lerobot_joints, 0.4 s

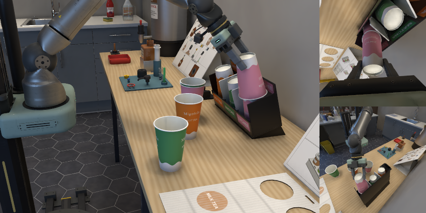R joints -14 42 -62 87 64 38 -20, 670 -305 249, 57 -32 -75, 67 71 22, 57. Torso joints 521. Camera 180 -1163 502, 23 89 -39, 97 -25 0
{"j1.pos": -14.1, "j2.pos": 42.3, "j3.pos": -62.0, "j4.pos": 87.5, "j5.pos": 63.9, "j6.pos": 37.9, "j7.pos": -19.9, "grip.pos": 52, "t1.pos": 520.9}

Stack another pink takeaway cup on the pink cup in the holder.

{"j1.pos": -11.5, "j2.pos": 46.3, "j3.pos": -57.3, "j4.pos": 87.6, "j5.pos": 69.5, "j6.pos": 33.7, "j7.pos": -23.7, "grip.pos": 51, "t1.pos": 520.5}
